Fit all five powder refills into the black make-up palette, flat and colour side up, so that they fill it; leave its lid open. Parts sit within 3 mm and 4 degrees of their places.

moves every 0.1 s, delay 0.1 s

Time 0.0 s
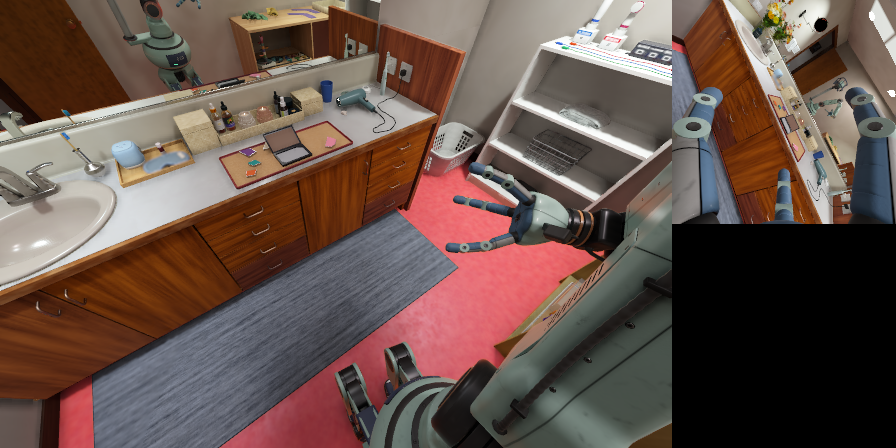C552 R561585326408512538529456585142t500418647i571541647m429541647e567513277

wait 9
R499501500t500501500i499500500m501500500
R496504499498498498500t500512500i490494500m510494500
R491508498497496496500
R486513497495493494500t500511499i491495499m509495499
R482518495493491492500t500507499i491495499m509495499
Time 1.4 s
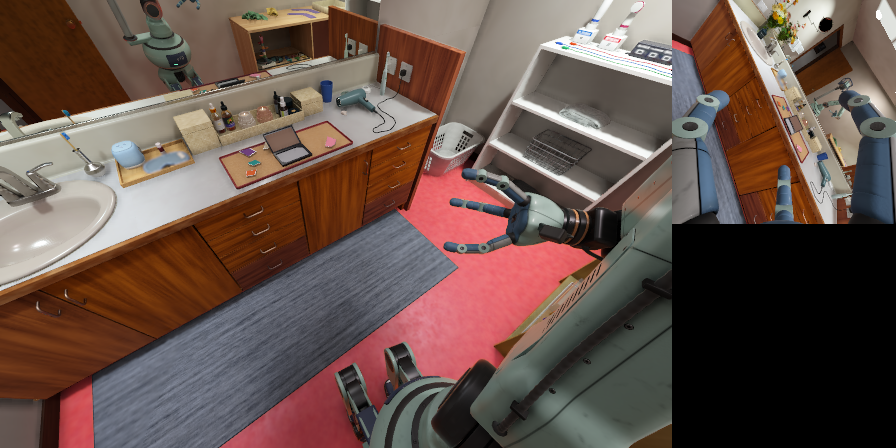C552 R559586326407515535525457587128t500428647i563536647m437536647e566513277

R478522493492488488500t500506500i490495500m510495500
R477524491492487486500t500505500i490494500m510494500
R478526489493486484500t500505500i489494500m511494500
R480526488494485483500t500507500i490494500m510494500
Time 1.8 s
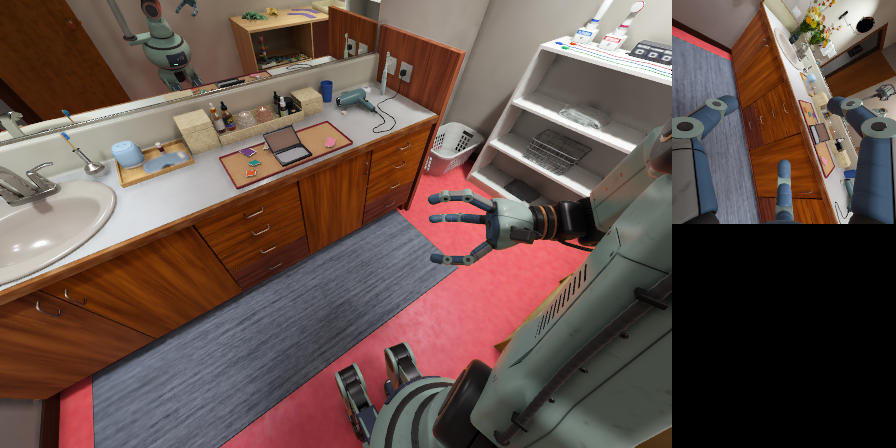C552 R550596322407533516504465593106t500436647i552530647m448530647e561512277

R483526487495485482500t500508500i490494500m510494500
R486526488496485482500t500509500i490494496m510494496
R490524489498484481500t500509500i490494493m510494493
R493523490500483480500t500509500i489494488m511494488
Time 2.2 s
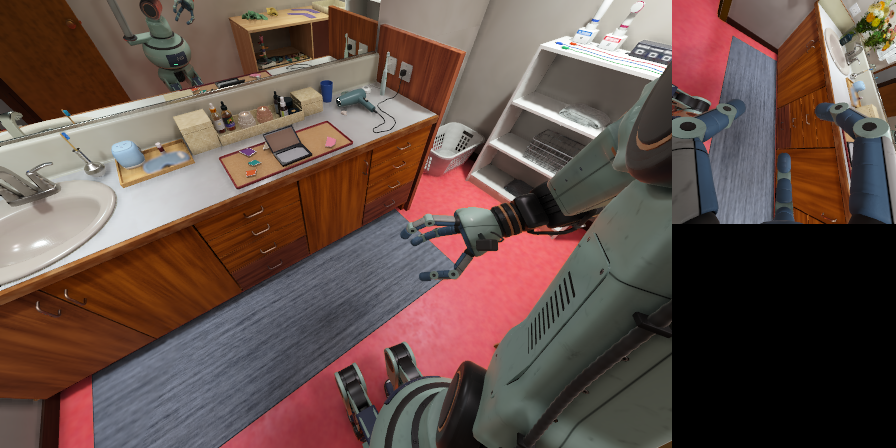C552 R543609316418557493475474593082t500445647i540523646m460523646e555511275

R495522492502483479500t500510498i495497494m505497494
R496519497505484479500t500512493i496498494m504498494
R498516502508483480500t500512489
R499514506510482481500t500511493i497498499m503498499
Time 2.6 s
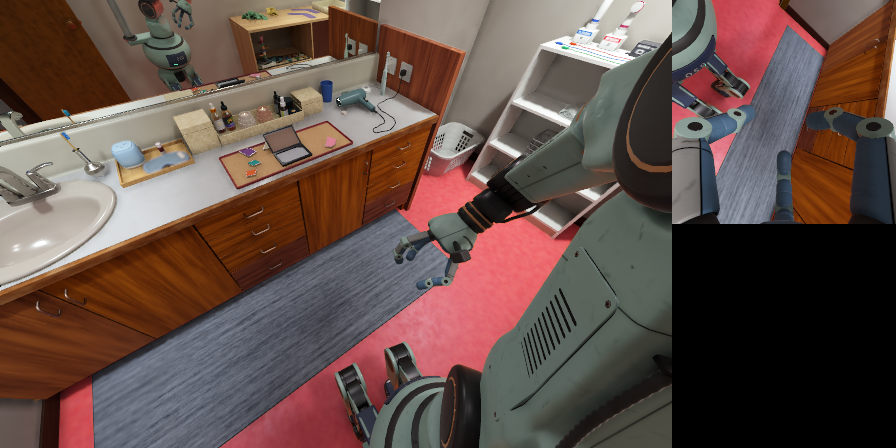C552 R541619312443579478445484582058t500458644i530517636m470517636e550509270

R498511511513482481500t500512497i487492493m513492493
R495507517516481482500t500500501i500500499m500500499
R491501522518480484500t500500497i501500499m499500499
R486497526520480486500t500496497i507504503m493504503
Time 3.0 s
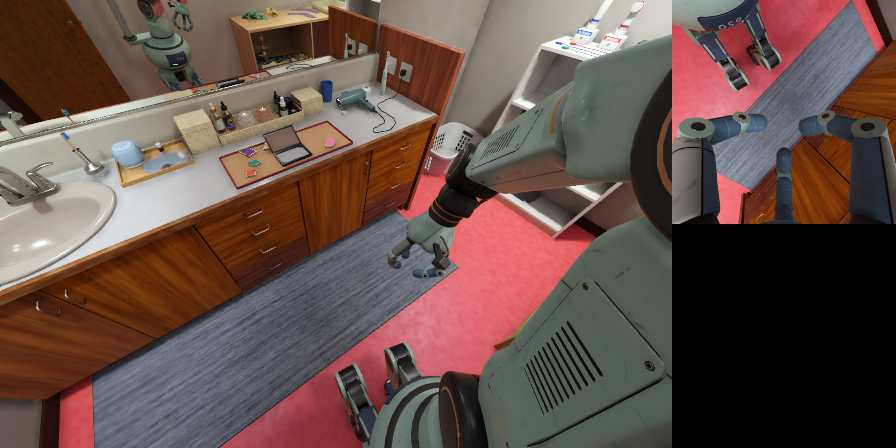C552 R540625319477596486419489557040t500469638i523513632m477513632e547508261

R480492529522480489500t500499497
R475488529522481492500
R474486524520484496500
R475486519517487498500
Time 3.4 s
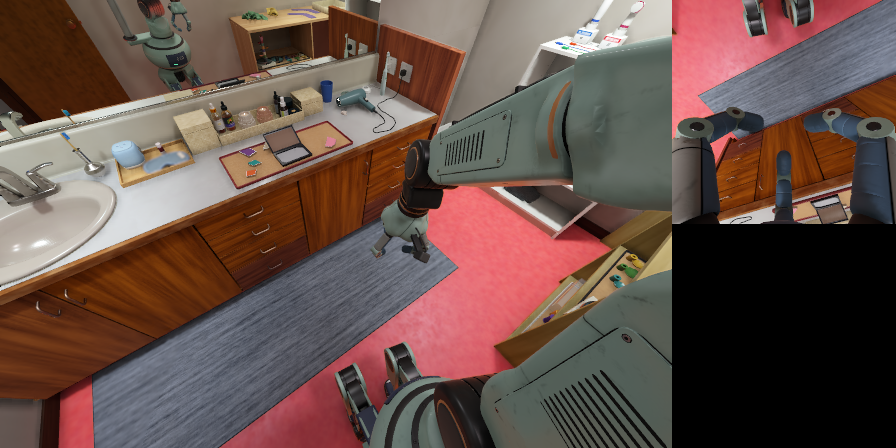C552 R531620332492599513404489527049t500467634i528516634m472516634e548507254

R481489513512490499500
R488493508507494500500
R494496504504497500500
R498499501
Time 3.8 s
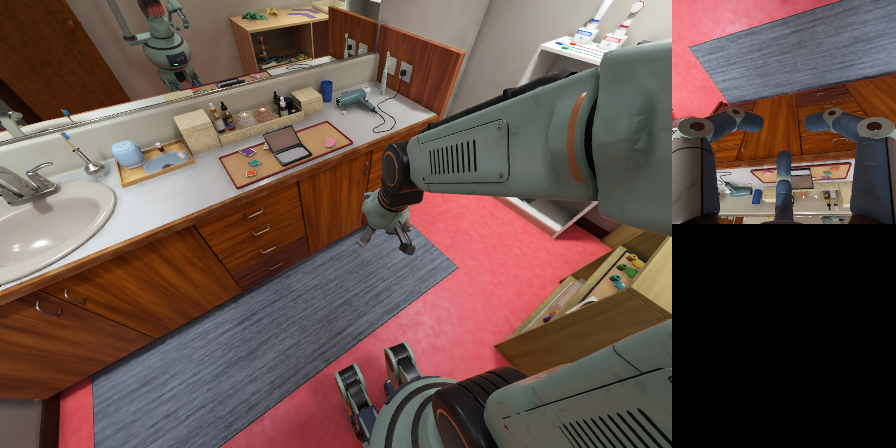C552 R524616337491596527402487513049t500467634i528516634m471516634e550506252

hold
hold
hold
B504499501
B512499503
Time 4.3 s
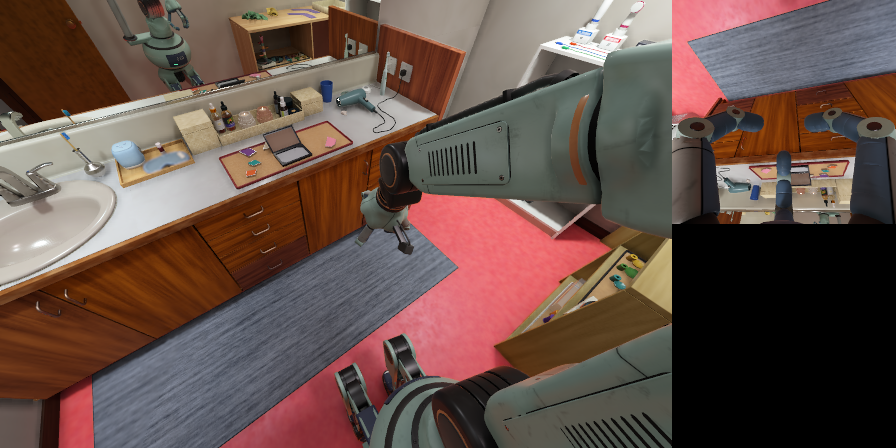C552 R523616337491595528402487512049t500467634i528516634m471516634e550506252

B521498505
B529497508
B536495510
B543495511
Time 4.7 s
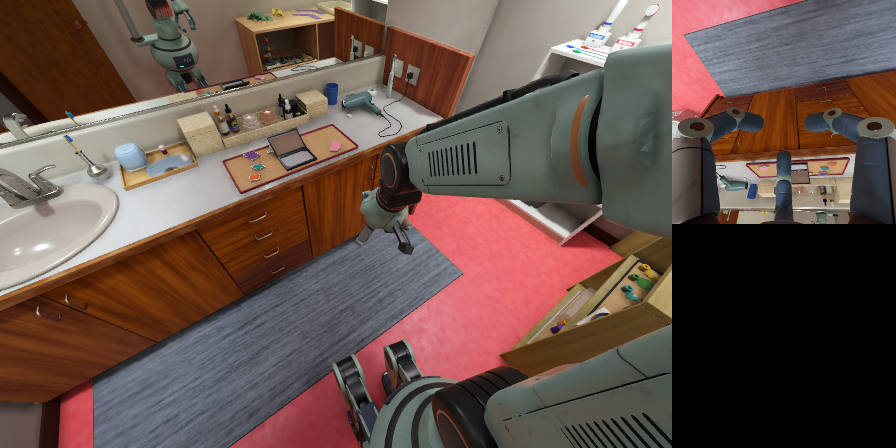C552 R523616337491595529402487512049t500467634i528516634m471516634e550506250

B549494512
B555494514
B560493516
B564493517
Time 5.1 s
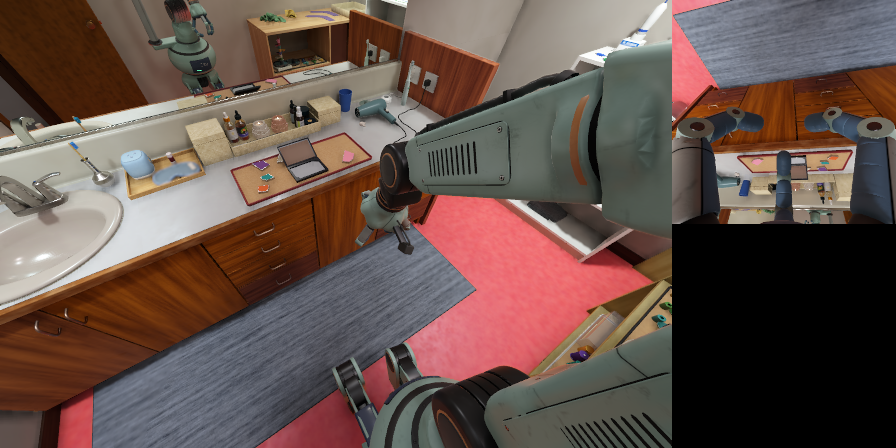C552 R523616337491595529402487512049t500467634i528516634m471516634e551506249

B567493518
B568493518
B568493518
B568492518
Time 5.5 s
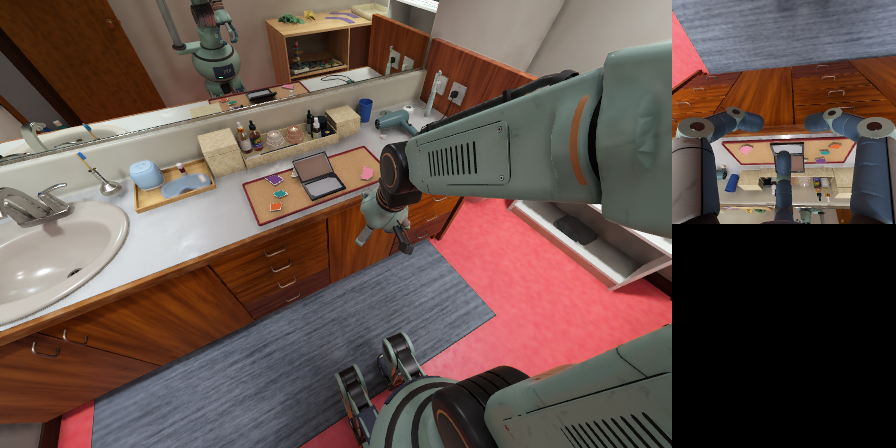C552 R523616337491595528402487512049t500467634i528516634m471516634e551506248

B568492518
B565493516
B562493516
B558494515
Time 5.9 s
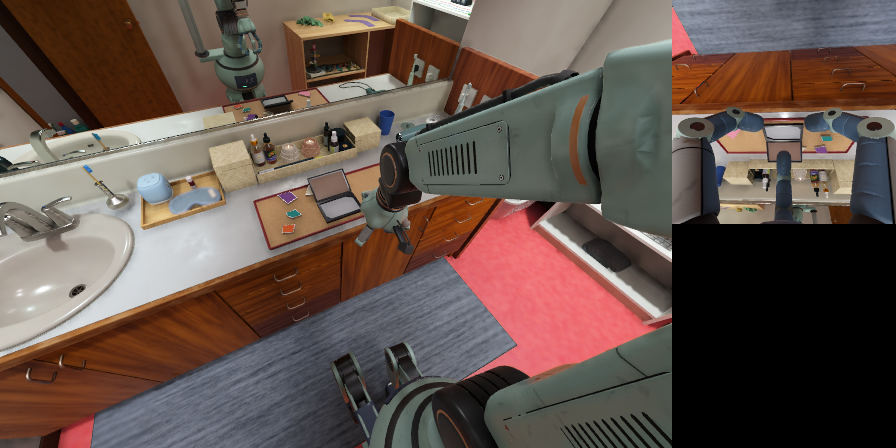C552 R523616337491595528402487512049t500467634i528516634m471516634e550506252

B553494514
B547495512
B540495511
B532496509
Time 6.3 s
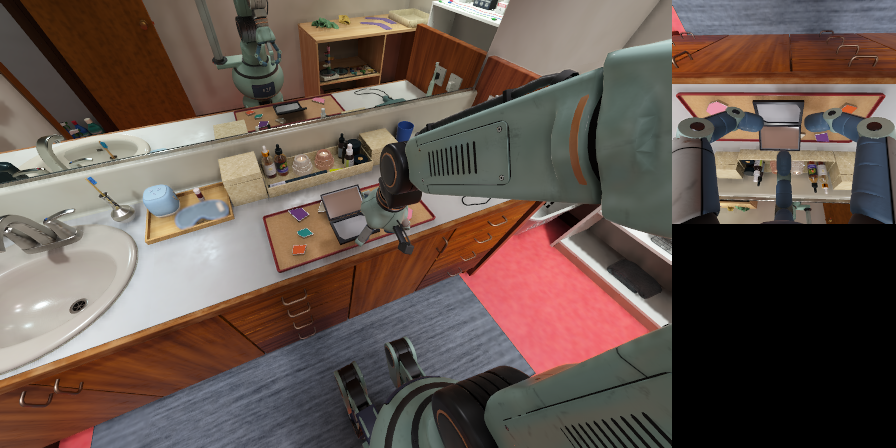C552 R523616337491596528402487512049t500467634i528516634m471516634e551506249

B525497507
B516498504
B508499502
hold
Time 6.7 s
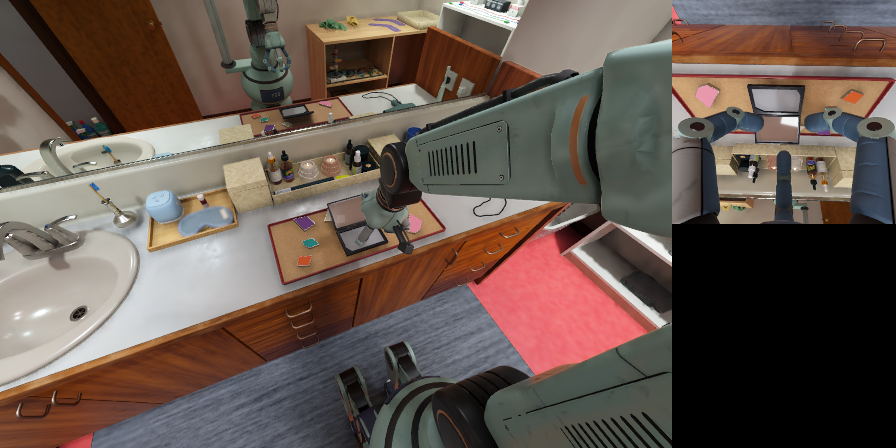C552 R523616337491596528402487512049t500467634i528516634m471516634e550506251

hold
hold
hold
hold
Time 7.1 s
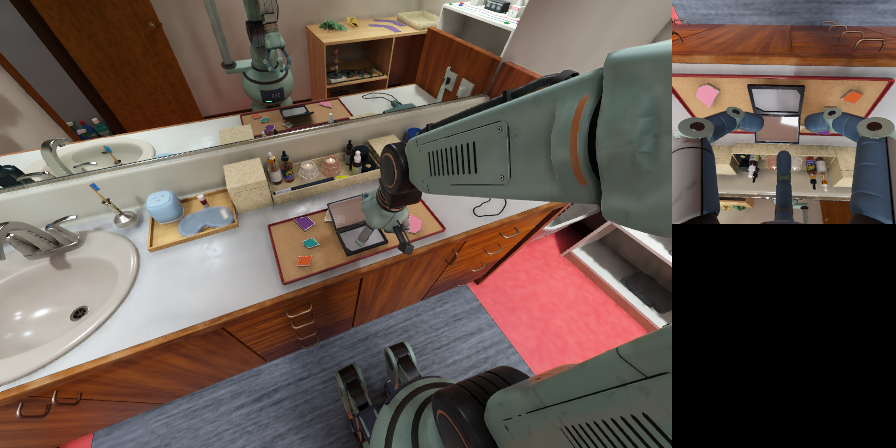C552 R523616337491595528402487512049t500467634i528516634m471516634e550506252

hold
R507500505501505501500t500498503i504503506m496503506
R516501512502510503500t500495506
R524502519506516506500t500495505
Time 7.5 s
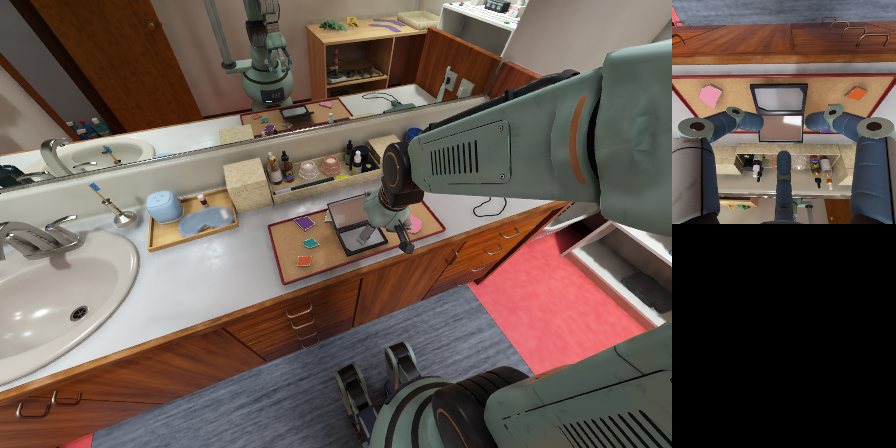C552 R527616340491595530403485519056t500465637i532519639m468519639e549506252

R532503524509522507500
R540504530508526509500
R544506534503528510500
R544508535493528508500
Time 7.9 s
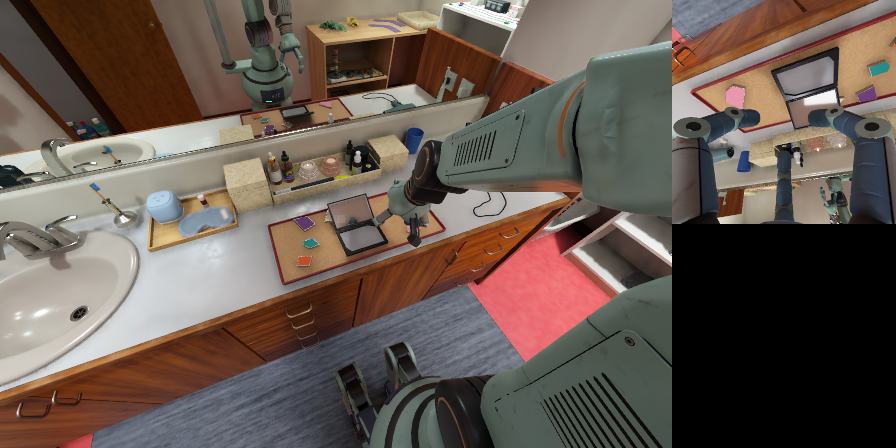C552 R540617351491590542416471546059t500462640i533519640m467519640e547507256

R539509532483526506500
R534510529478523503500
R531512526477521501500
R527516522481518499500
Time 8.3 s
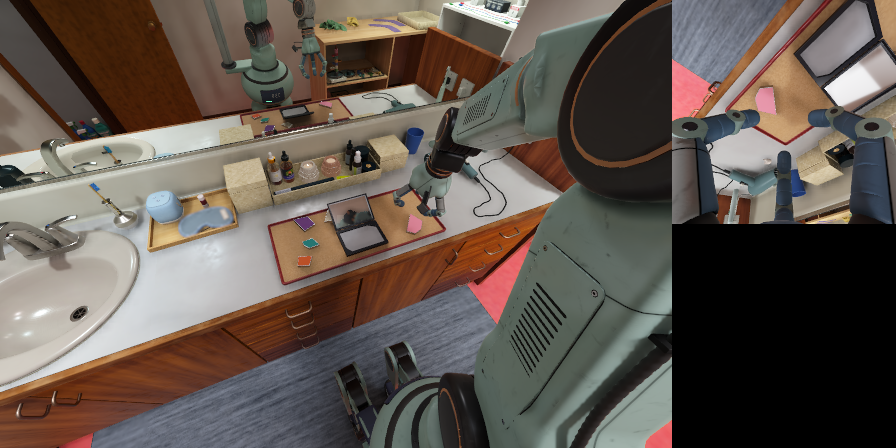C552 R558622366497599515445486583060t500462640i533519640m467519640e549515284

R522519518486515498500
R513518511491510499500
R506515505496505499500
R502508502
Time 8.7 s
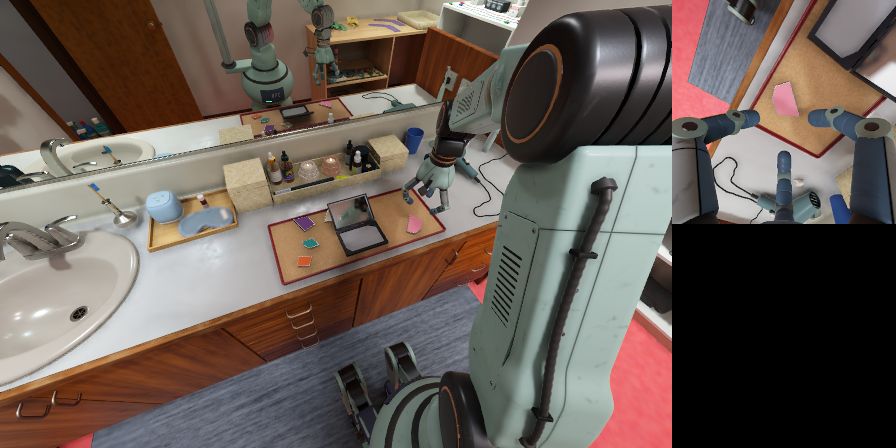C552 R565629370499600500459500591060t500462640i533519640m467519640e552522296

hold
hold
hold
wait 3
R500509500
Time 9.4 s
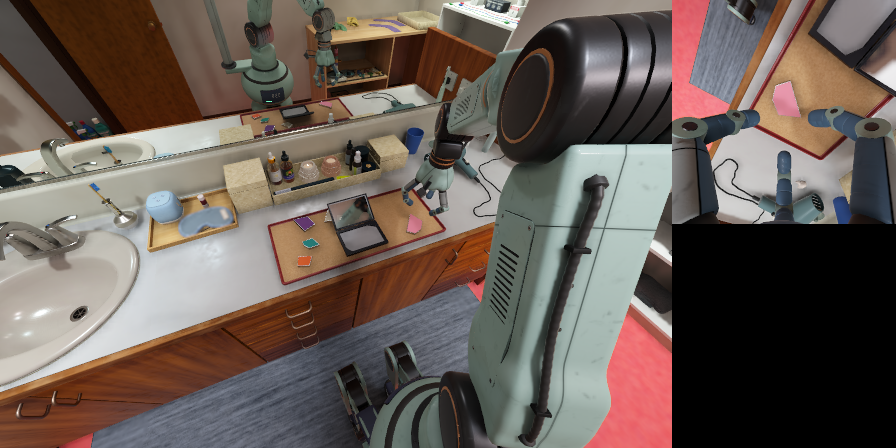C552 R565631371500600500459500591060t500462640i533519640m467519640e552523298

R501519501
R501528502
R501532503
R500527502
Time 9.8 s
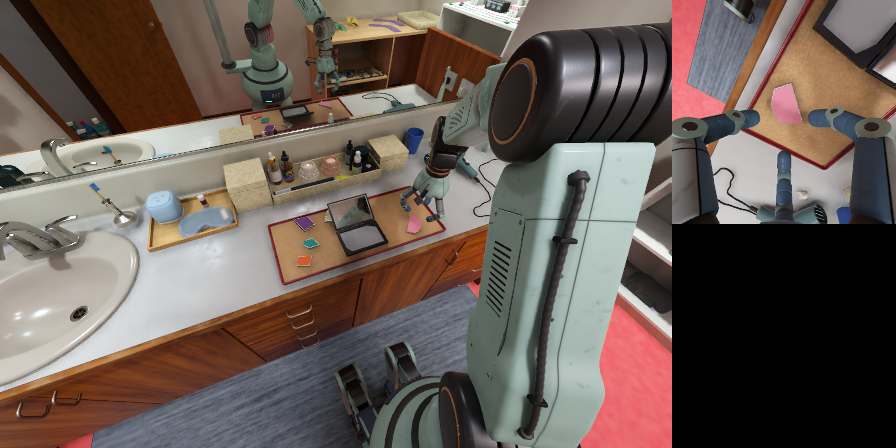C552 R565640371500600500459500591060t500462640i533519640m467519640e553525302

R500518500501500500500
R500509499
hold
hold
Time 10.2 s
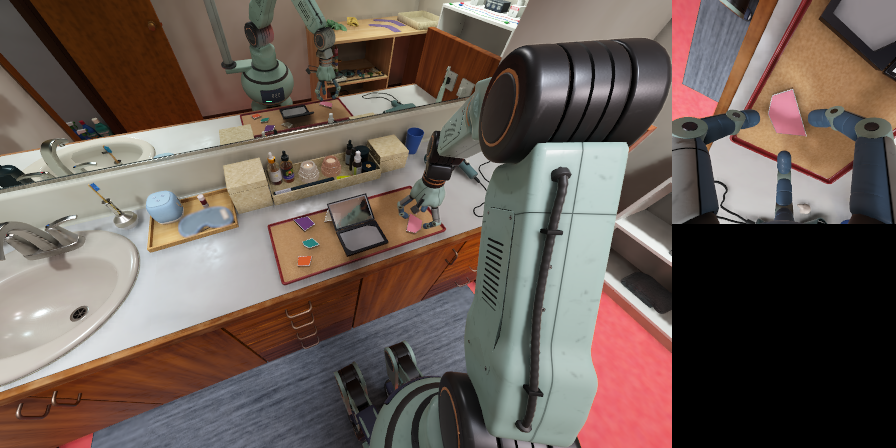C552 R565647372500600500459500591060t500462640i533519640m467519640e553529306

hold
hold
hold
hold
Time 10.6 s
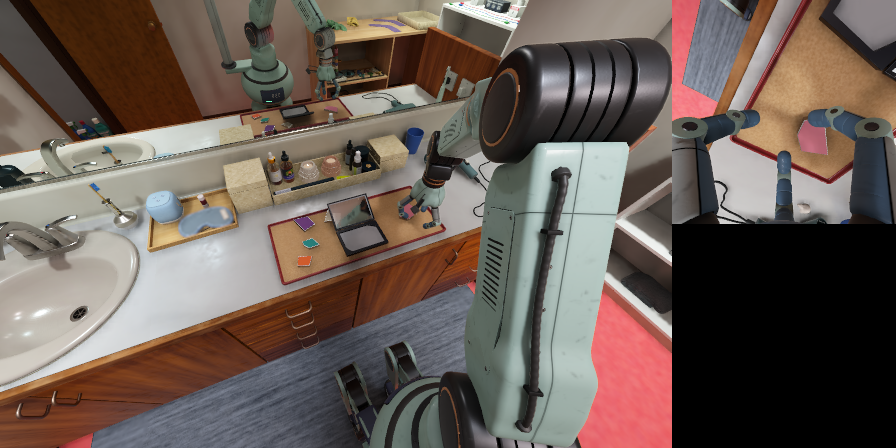C552 R565647372500600500459500591060t500462640i533519640m467519640e553529306

hold
R499499508501500500500
R497498517502502500500
R496498525501503500500
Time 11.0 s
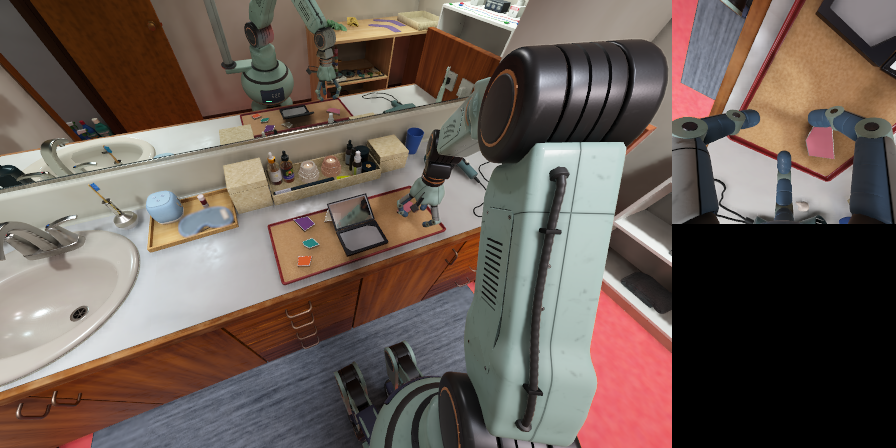C552 R565646375500600502460498592060t500462640i533519640m467519640e553530307

R496499529500504500500
R496500524499503500500
R497500516499502500500
R499500507499501500500
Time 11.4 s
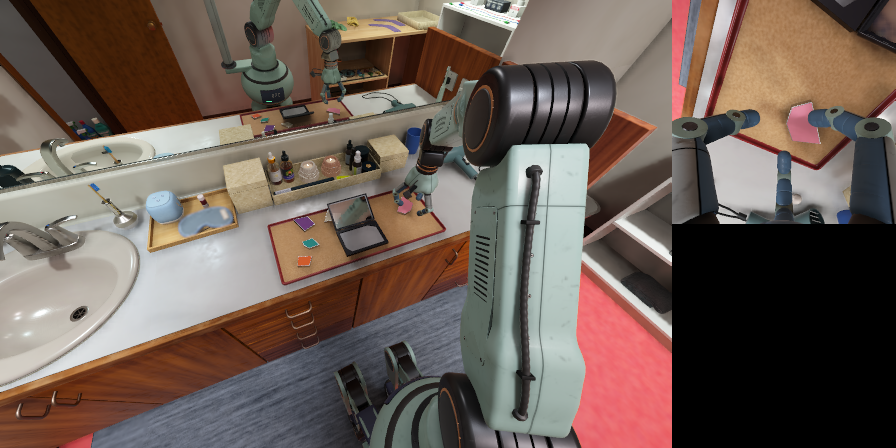C552 R563646385500600501464500593060t500462640i533519640m467519640e553535312

R500500502
hold
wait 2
R499500507
R497500514
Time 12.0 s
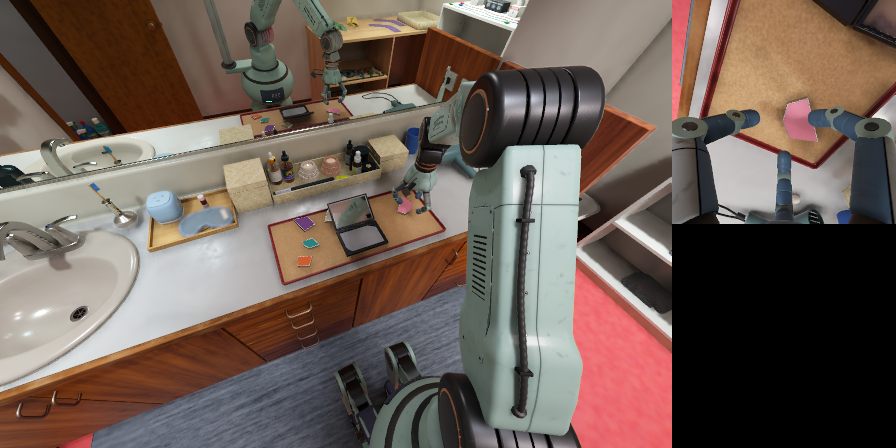C552 R563646386500600500465500594060t500462640i533519640m467519640e553537315

R497501516500501501500
R497500513
R499500507
hold
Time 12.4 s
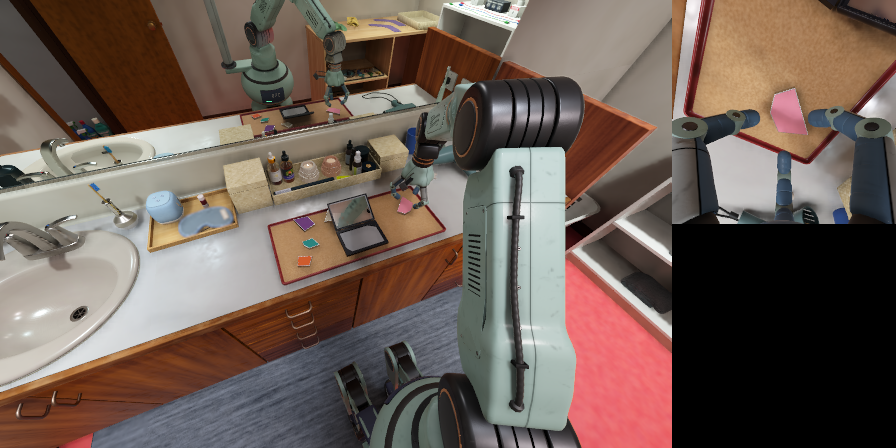C552 R561646392499600500466500594060t500462640i533519640m467519640e553540317

hold
hold
hold
R500508500501500499500
R500516500
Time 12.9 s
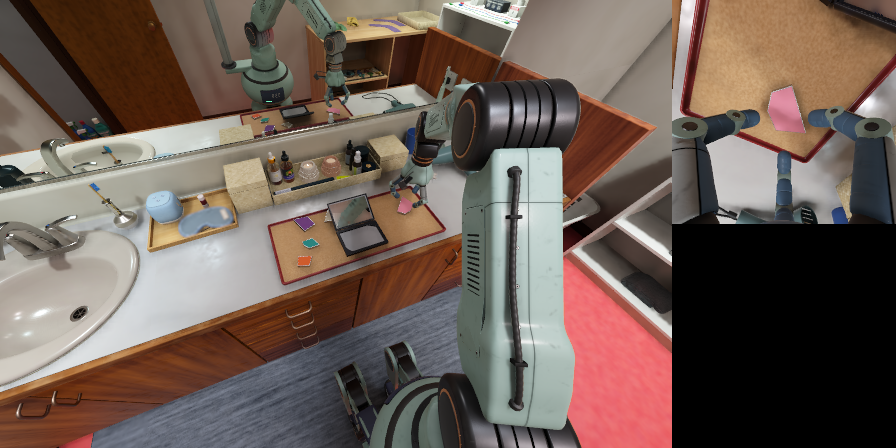C552 R561646393499600500466500594060t500462640i533519640m467519640e553541318

R500517500
R500514500
R500511500
R500510500
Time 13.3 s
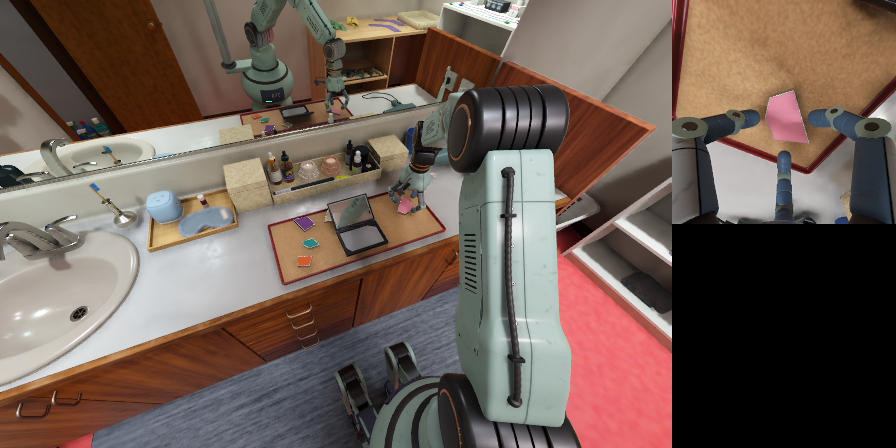C552 R561652392500600501466500594060t500462640i533519640m467519640e553543320

R500509500
R500508500
hold
hold
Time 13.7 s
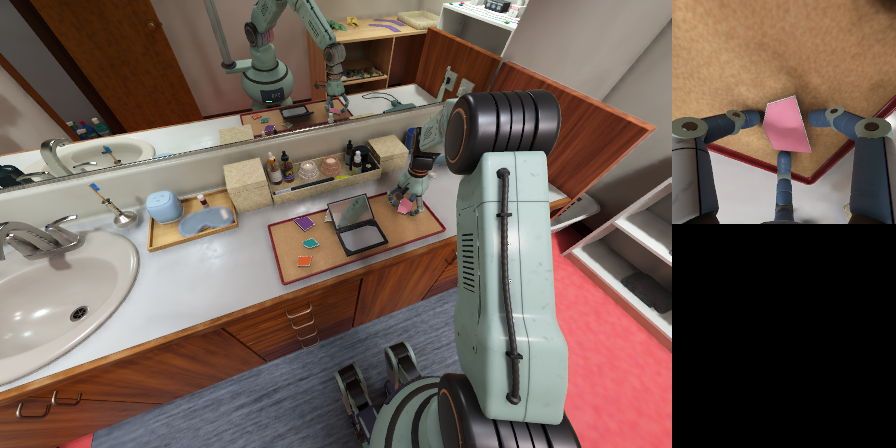C552 R561656393500600501466499594060t500462640i533519640m467519640e553545321

R500502500i501500500
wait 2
R500504500t500504496i496497494m504497494
R500505500t500505494
R500505500i496497494m504498494
Ri496498497m504498497
